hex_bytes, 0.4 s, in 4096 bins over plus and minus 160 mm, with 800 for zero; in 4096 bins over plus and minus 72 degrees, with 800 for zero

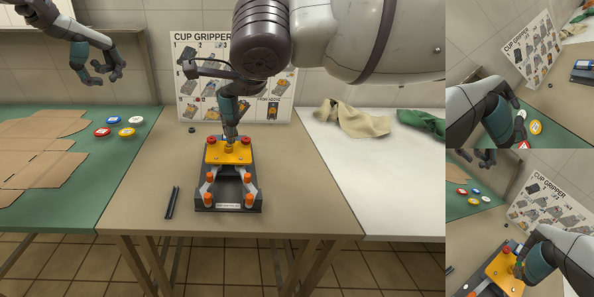R 17 268 424, 2 100 0, -15 0 99, 2, tips 21 41 153, 24 72 154, 9 56 78. L -322 197 565, 0 100 0, -52 0 -85, 8, tips 24 -38 133, 26 -78 136, 8 -54 93. Base. Camera 391, 0 60 80, 100 0 0

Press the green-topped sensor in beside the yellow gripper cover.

8027F380E800800800FFF800800800800800800800800800800800800800800800F01800800800800800800800800800800800800
